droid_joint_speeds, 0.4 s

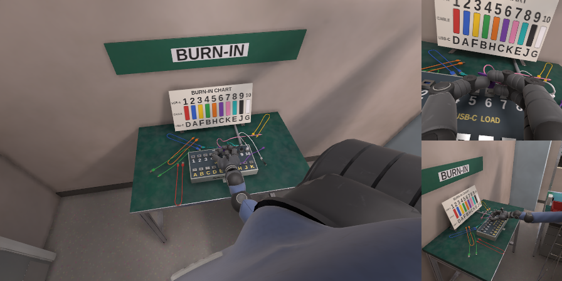R joints -24 6 6 114 20 -23 92, 607 -478 99, 84 -42 -34, -41 -91 10, 0, tips 0 -15 159, 15 1 159, -15 14 161. Torso joints 941. Base. Head -35 50. Camera 114 -49 952, 53 -37 -77, -57 -82 0

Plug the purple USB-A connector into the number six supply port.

[0.01, 0.00, 0.00, -0.01, 0.00, 0.01, 0.00, 1.00, 0.000, 0.000, 0.000, 0.000, 0.000, 0.000, 0.000, 0.000, 0.000, 0.000, 0.000, 0.000, 0.000, 0.00, 0.00]
